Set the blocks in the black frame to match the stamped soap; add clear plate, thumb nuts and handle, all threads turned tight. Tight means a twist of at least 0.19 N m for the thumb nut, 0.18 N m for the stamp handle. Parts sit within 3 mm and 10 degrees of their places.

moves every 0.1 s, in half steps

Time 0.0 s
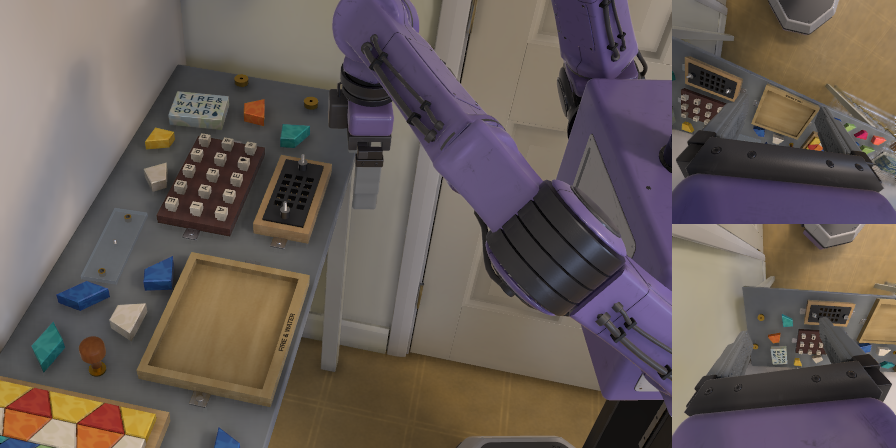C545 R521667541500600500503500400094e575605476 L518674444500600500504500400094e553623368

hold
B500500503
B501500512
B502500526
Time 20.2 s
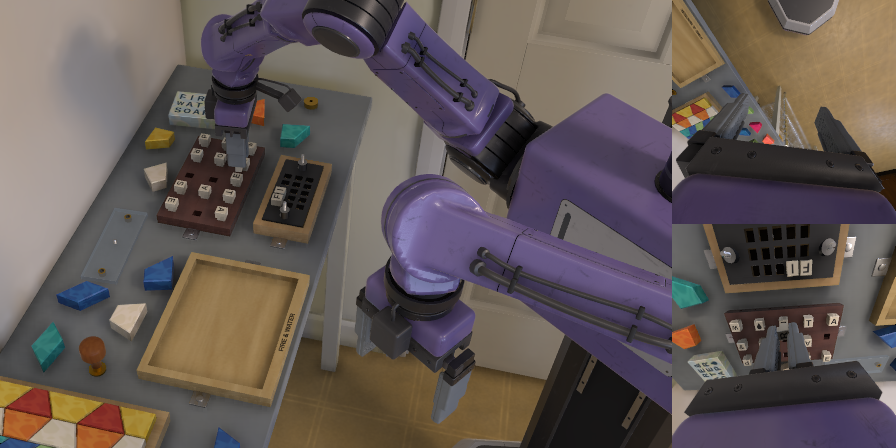C545 R474723506500600500500500400015e513617452 L527674369500600500568500427094e604623335

R560500486500364500500
R561500487502364499500e554458531
R558500486502366499500e549464527
R555502488502374499500e535476507
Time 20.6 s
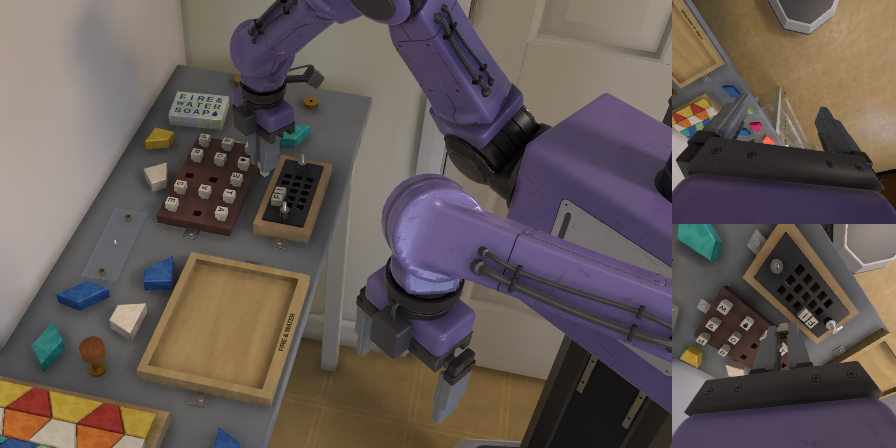C545 R484723503500600500573500432015e522609457 L527674369500600500568500427094e604623335

R544510489499396498500e517490498
R530520494499430498500e502500504
R516528496500462500500e493504513
R506528499500484500500
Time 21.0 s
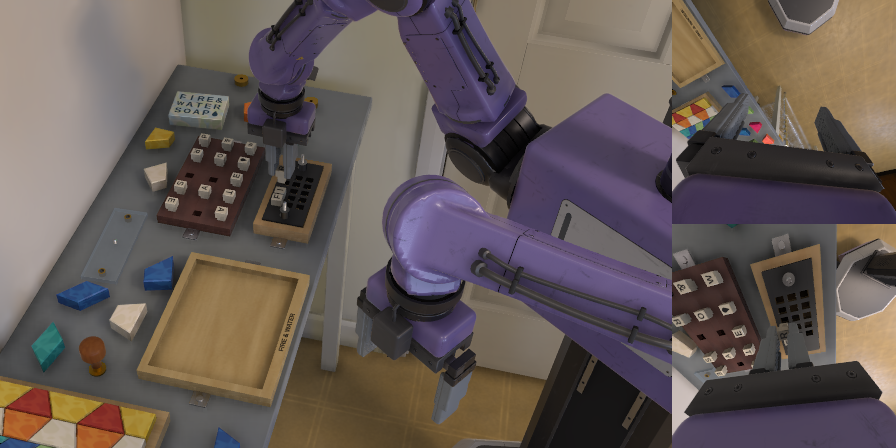C545 R490726502500600500597500476015e524608458 L527674369500600500568500427094e604623334

R502522499
R500516500
R500512500
R500510500
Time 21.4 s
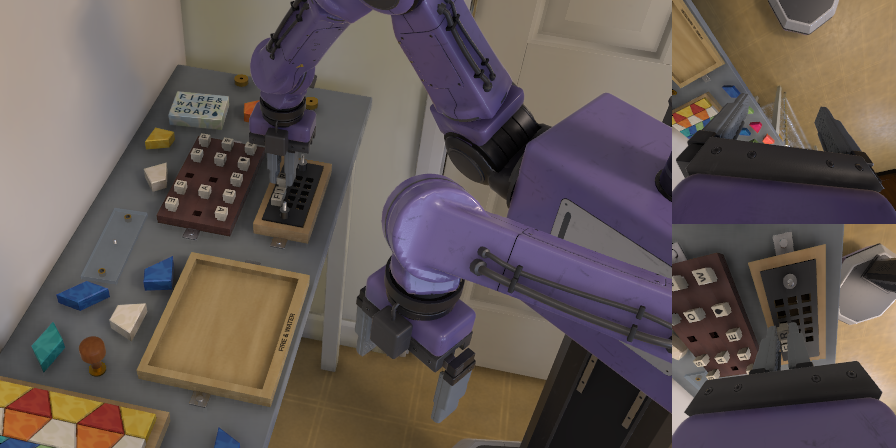C545 R491729502500600500598500478015e522609460 L527674369500600500568500427094e604623334

hold
R500504500
hold
hold
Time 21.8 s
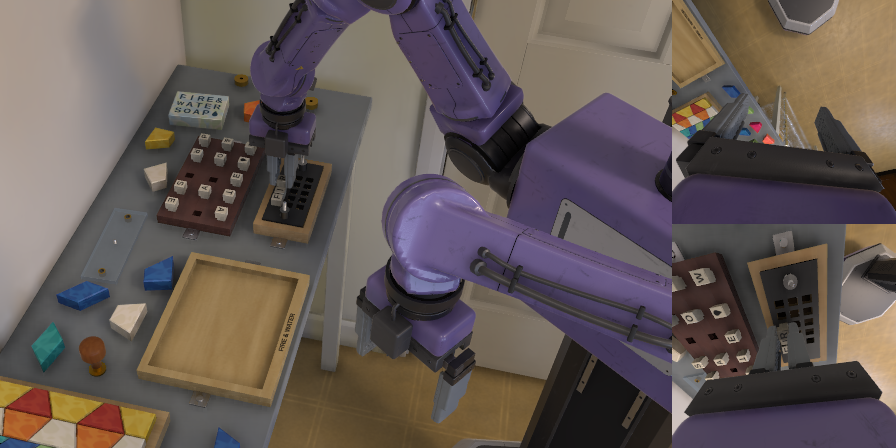C545 R490730502500600500598500478015e522609461 L527674369500600500568500427094e604623334

hold
R502506499
R502512499
R500514500
R500512500
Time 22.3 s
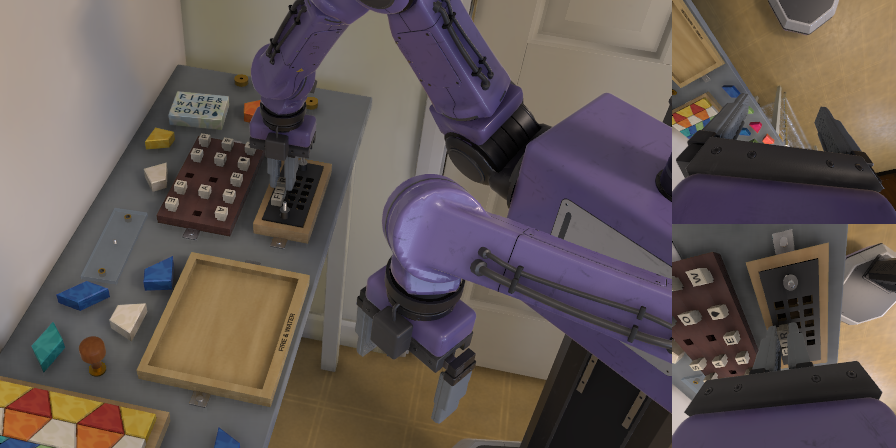C545 R491731502500600500598500478015e521609462 L527674369500600500568500427094e604623334

R500512500
R500512500500500500510
hold
hold
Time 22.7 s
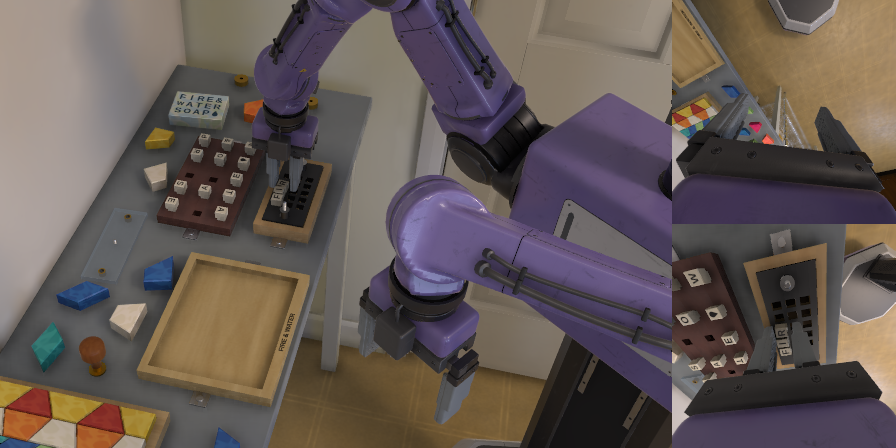C545 R491731502499600500598501478025e521609462 L528674369500600500568500427094e603623334

hold
hold
R494504501
R494496501
R487480502
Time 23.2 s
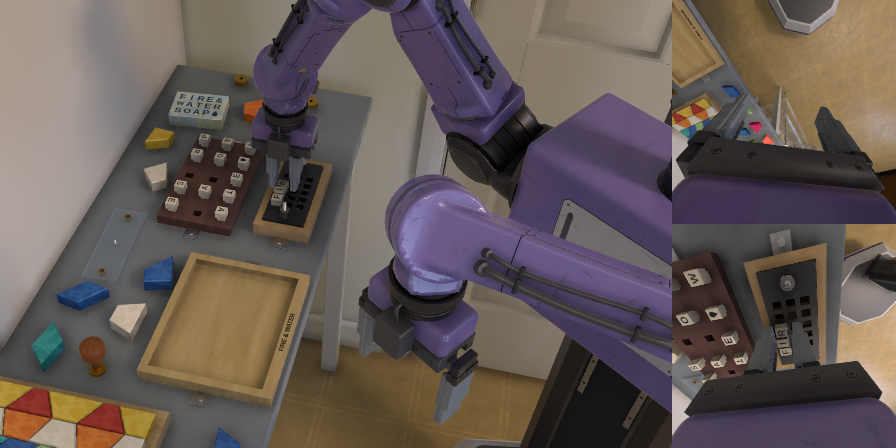C545 R491731502500600500598500478025e521609462 L528674369500600500568500427094e604623334

R478466505
R454462512
R432472516
R412494522500498500500e454532506
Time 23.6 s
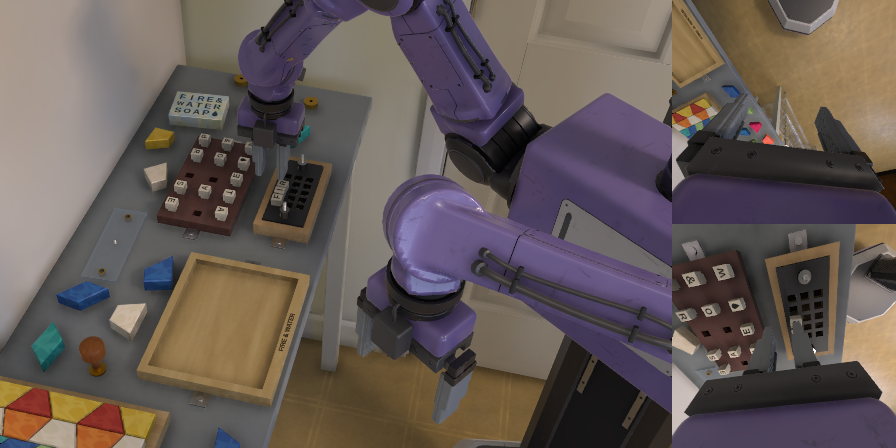C545 R484726503500600500598500478025e521609460 L527674369500600500568500427094e604623334

R412514520
R434534515
R462542508
R488538504
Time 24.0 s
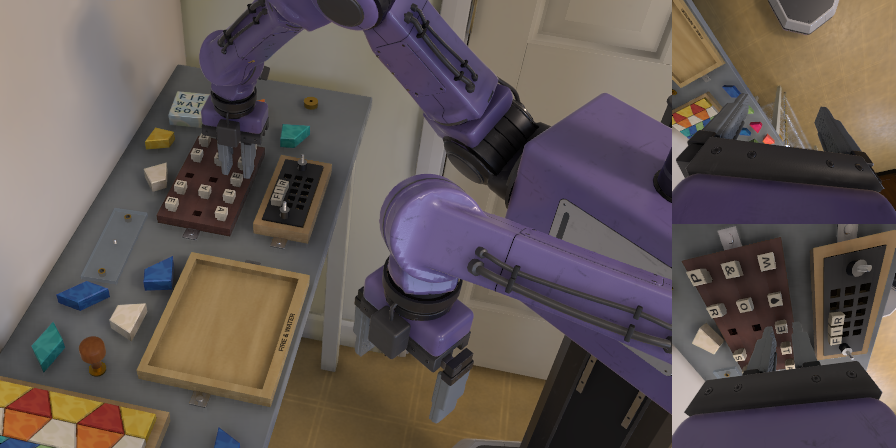C545 R471730506501600500598499479025e513616463 L527674369500600500568500427094e604623334

R498526501
R500514500
hold
R500502500
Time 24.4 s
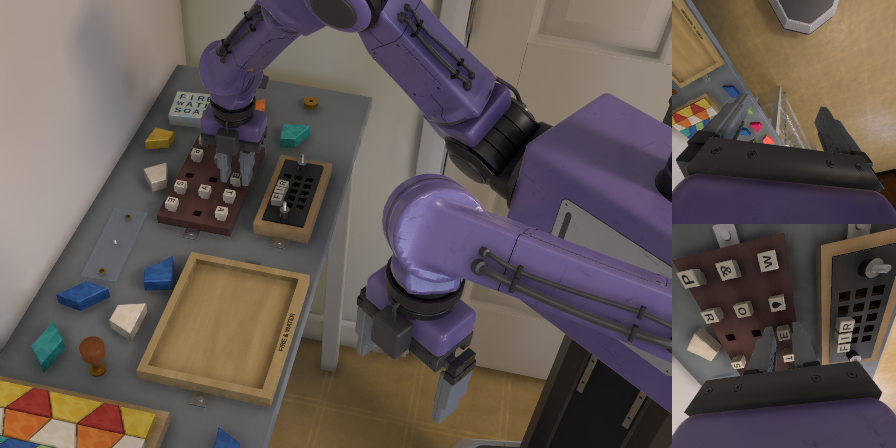C545 R471734506500600500598500479025e511618464 L527674369500600500568500427094e604623334

hold
hold
hold
hold
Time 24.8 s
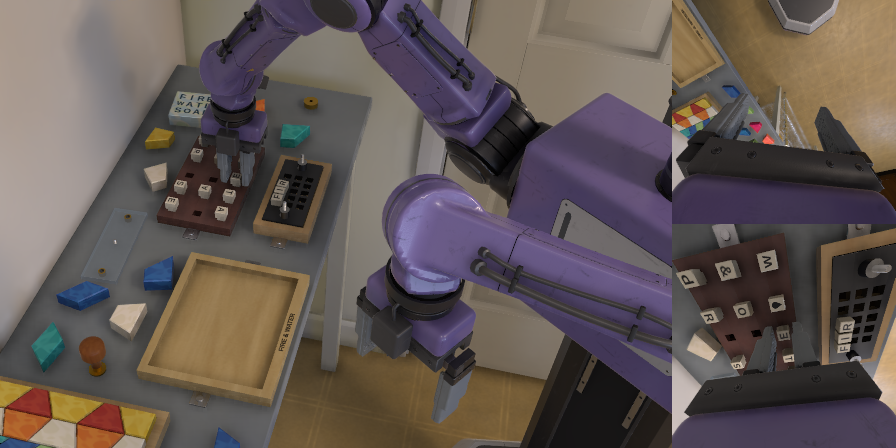C545 R471734506500600500598500479025e511618464 L527674369500600500568500427094e604623334

R500500500500500500475
hold
hold
hold
R500496500
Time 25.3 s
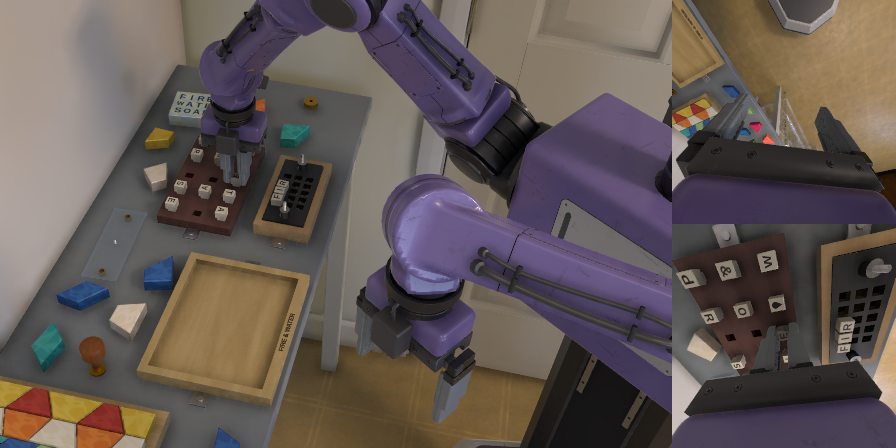C545 R471734506500600500598500479015e511618464 L527674369500600500568500427094e604623334

R500490500
R502476499
R504462498
R519452497
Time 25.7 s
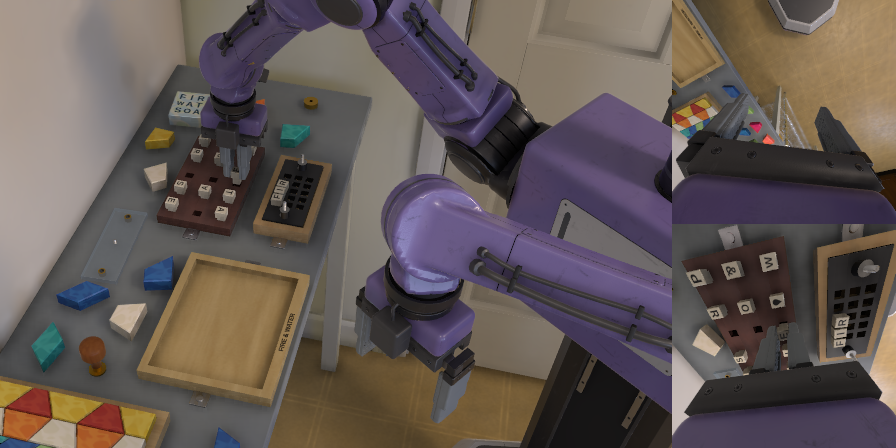C545 R471729506500600500598500479015e513616463 L527674369500600500568500427094e604623334

R542452499
R573462499
R597478498e550466479
R596498499e532480475
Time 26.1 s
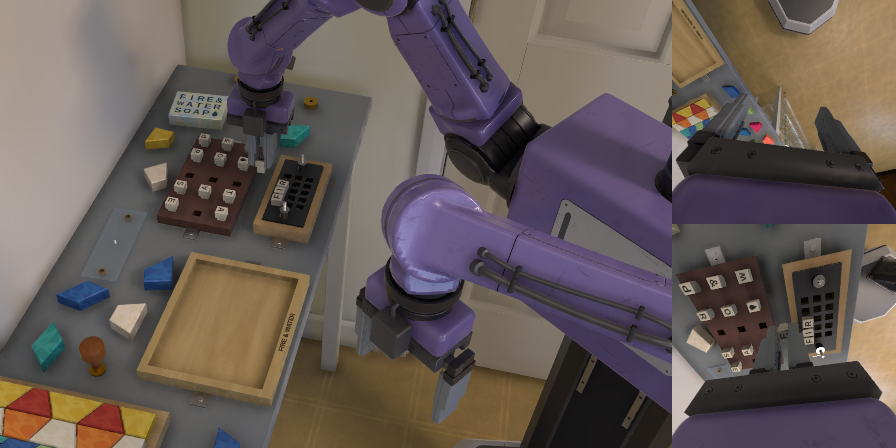C545 R484723506499600500598501479015e521610461 L527674369500600500568500427094e603623334

R572516500e509496482
R540526500
R516528501
R504524500
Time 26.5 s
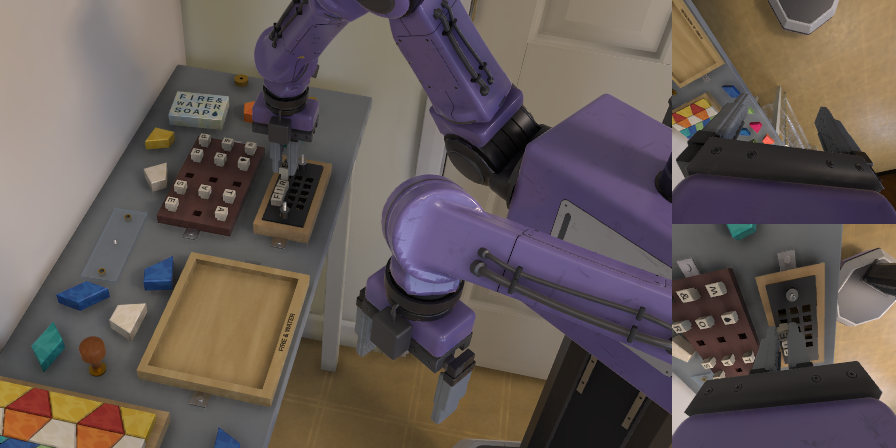C545 R491727506500600500598500479015e522609459 L527674369500600500568500427094e604623335

R500518500
R502512499
R502510499
hold
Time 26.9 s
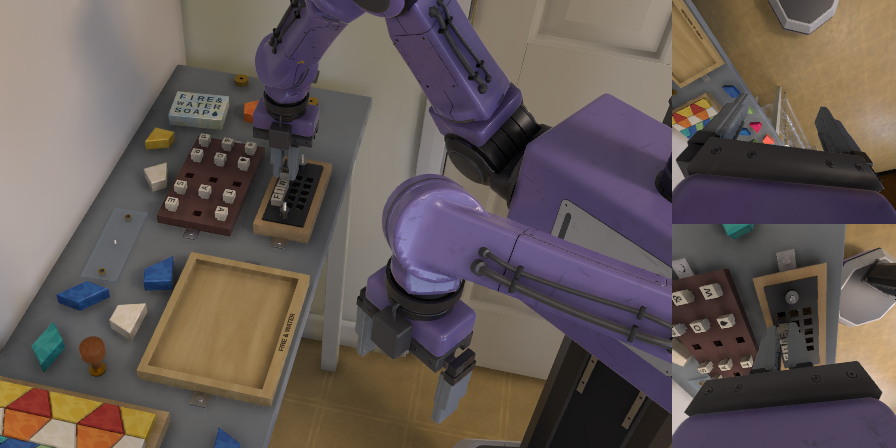C545 R491730506500600500598500479015e520610461 L527674369500600500568500427094e604623334

R500504500
hold
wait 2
R500506500
R500512500
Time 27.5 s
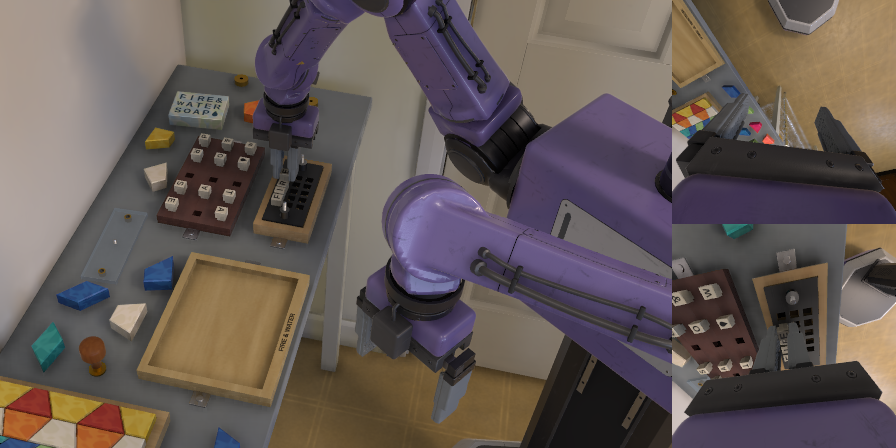C545 R491730506500600500598500479015e520610461 L527674369500600500568500427094e604623334

R500516500
R500514500
hold
R500512500501500497510
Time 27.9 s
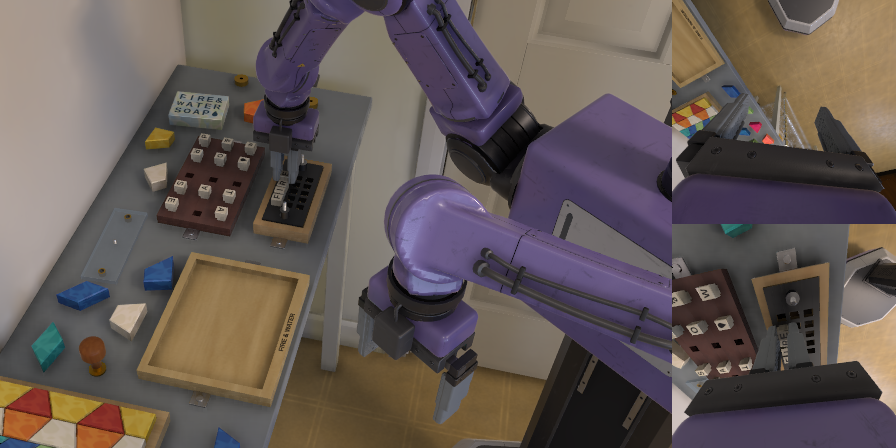C545 R491731506499600500598501479015e519611463 L528674369500600500568500427094e604623334

hold
hold
hold
hold
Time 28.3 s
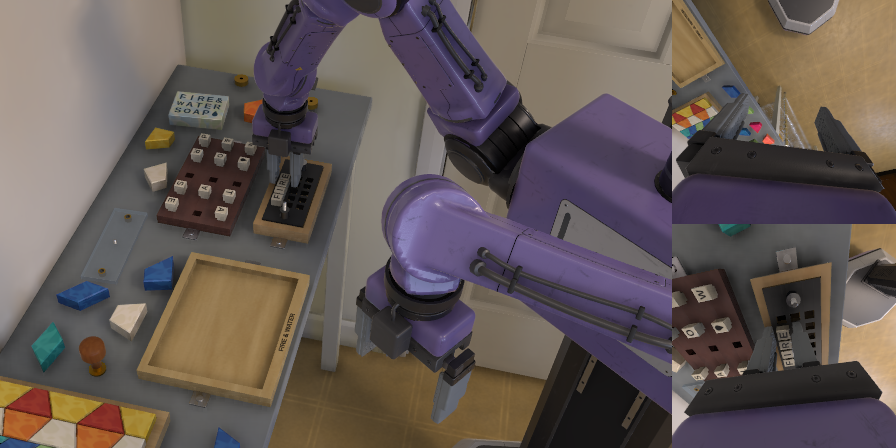C545 R491733506501600500598499479025e519611463 L527674369500600500568500427094e604623334

R502490499
R502482499
R496470504
R485464514
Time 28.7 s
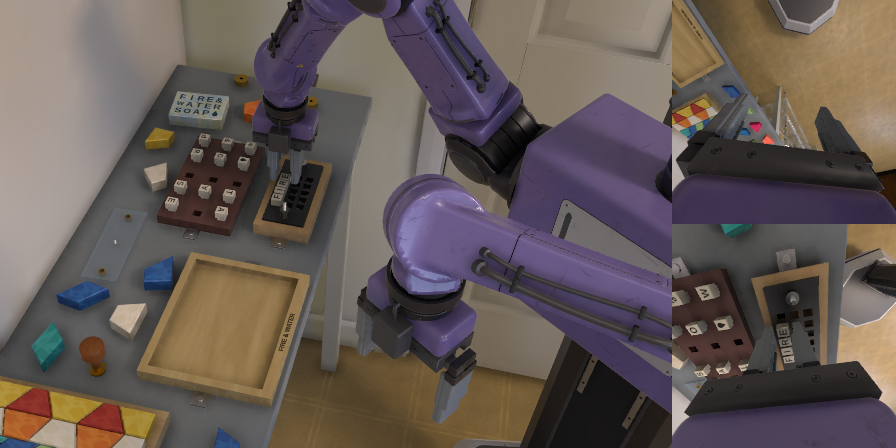C545 R491731506501600500598500479025e520611461 L527674369500600500568500427094e604623335

R460464536
R437472557e472520521
R413484577e452536542
R403496587e445548555
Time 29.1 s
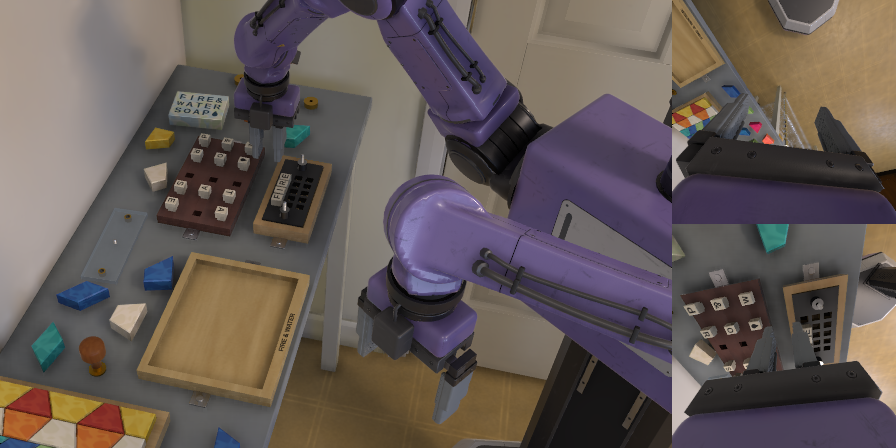C545 R482725514501600500598499479025e516613464 L527674369500600500568500427094e604623334

R405510583e446554561
R418522573e453556557
R444534548e463550546
R469540527e473538531
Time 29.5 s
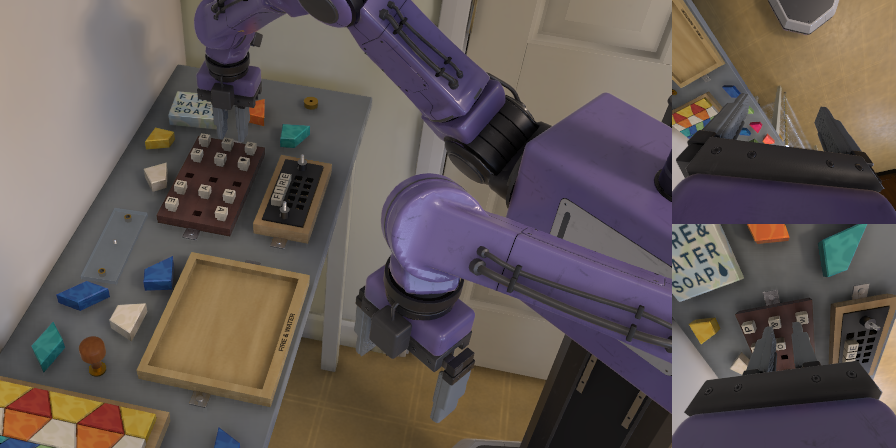C545 R467728527501600500598499479025e507623474 L527674369500600500568500427094e604623334

R489538510e484524517
R496528502
hold
hold
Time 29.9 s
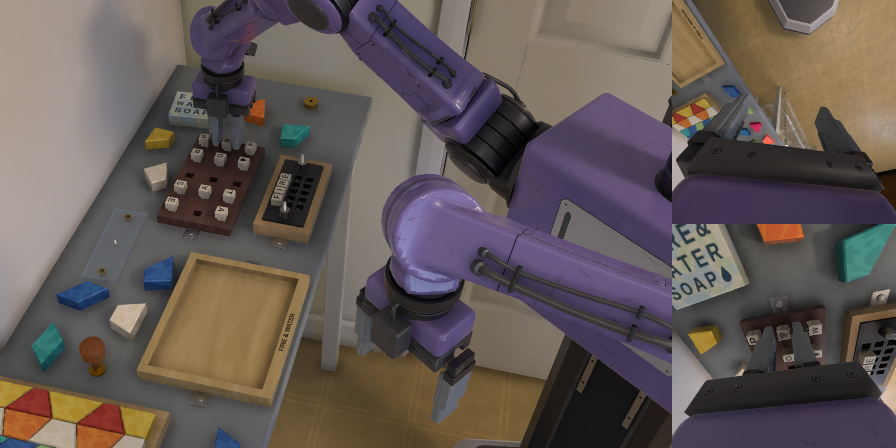C545 R465734529501600500598499479025e505626477 L527674369500600500568500427094e604623334

hold
hold
hold
R500500500500500500475
hold
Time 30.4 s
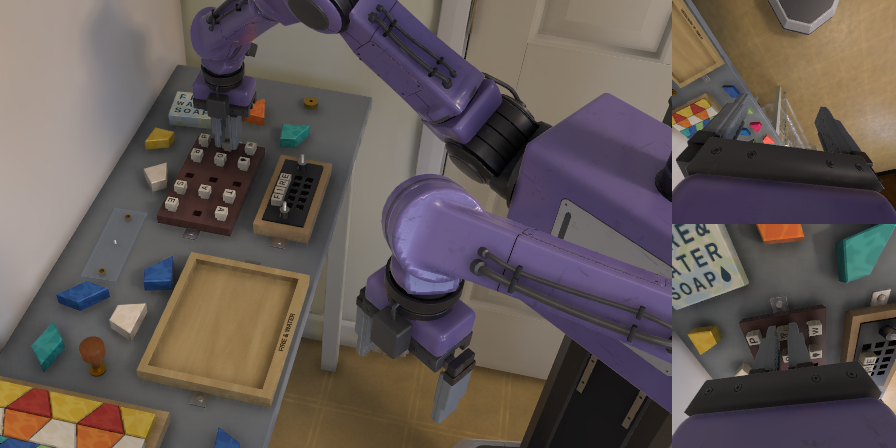C545 R465734529501600500598499479016e505626477 L527674369500600500568500427094e604623334

hold
hold
R502496499
R502490499
R500478500
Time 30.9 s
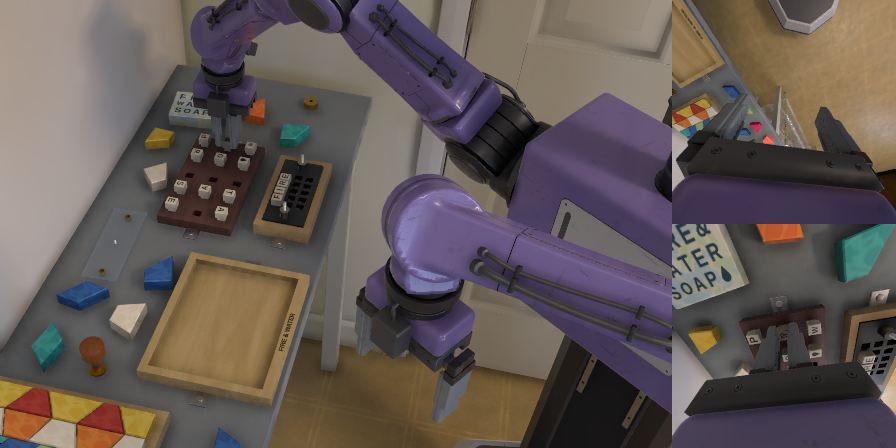C545 R466733529501600500598499479015e505626476 L527674369500600500568500427094e604623334

R500462500500502500500
R504452496501516502500
R512450492500540500500
R521460485500570500500
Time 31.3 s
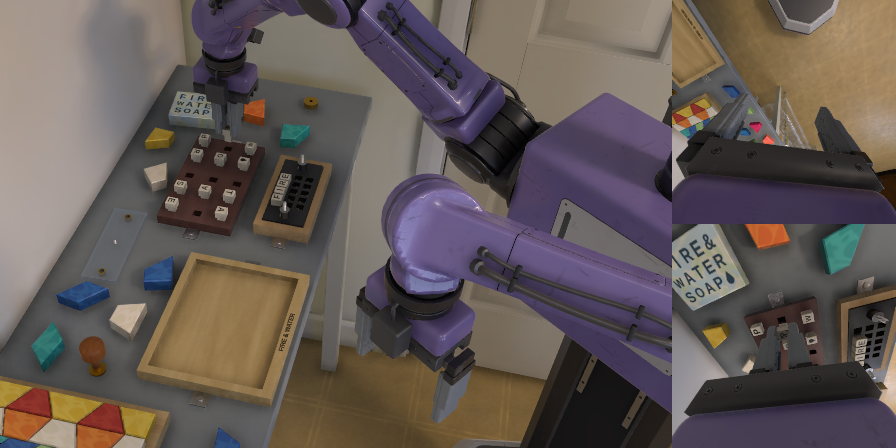C545 R467725528500600500594500465015e508622473 L527674369500600500568500427094e604623334

R532476479500600500500e501492448
R537488475500622500500e495498442
R540496473500632500500e493502441
R539498471500636500500e494504445
